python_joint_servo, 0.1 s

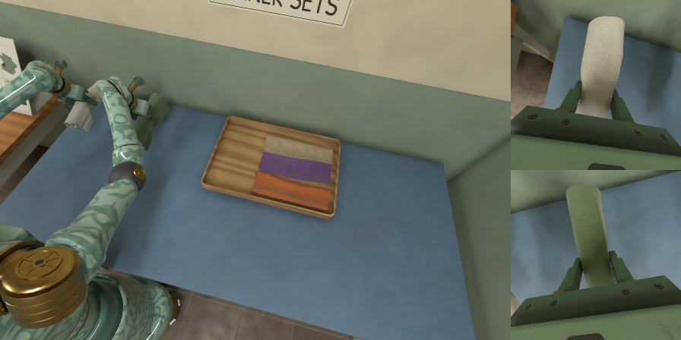R joints 70 -6 -36 54 49 -106 66, 687 -51 126, 41 -1 -91, -1 -100 1, 48. L joints 73 21 -52 66 71 -95 61, 699 199 125, 44 -1 -90, 0 -100 1, 48. Torso joints 288. Base. Camera 85 -574 874, 53 7 -85, 21 -98 5
right.servo_j([1.213, -0.103, -0.622, 0.939, 0.852, -1.848, 1.144])
right.gripper.move(0.048)
left.servo_j([1.267, 0.371, -0.909, 1.148, 1.238, -1.666, 1.063])
left.gripper.move(0.048)
torso.move(0.288)
base.move(0.000, 0.000, 0.000)

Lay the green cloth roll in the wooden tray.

right.servo_j([1.212, -0.103, -0.622, 0.942, 0.852, -1.850, 1.145])
right.gripper.move(0.042)
left.servo_j([1.267, 0.372, -0.909, 1.150, 1.239, -1.667, 1.065])
left.gripper.move(0.042)
